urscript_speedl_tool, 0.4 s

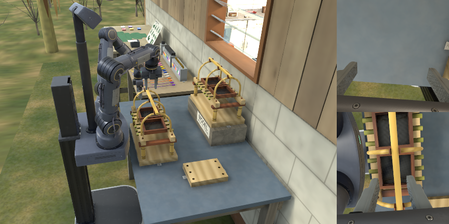R -91 670 1456, -4 98 17, 97 0 25, 43. L -205 922 1885, 0 100 0, 25 0 -97, 110. Base. Camera 1093, 1 50 87, 100 -1 0

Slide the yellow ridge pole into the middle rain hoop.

speedl(in_tool([-0.155, -0.015, -0.109, -0.01, -0.35, 0.00]), a=5) # right
rq_move(12) # right
speedl(in_tool([0.000, 0.000, 0.000, 0.00, 0.00, 0.00]), a=5) # left
rq_move(0) # left
set_base([0.000, 0.000, 0.000])
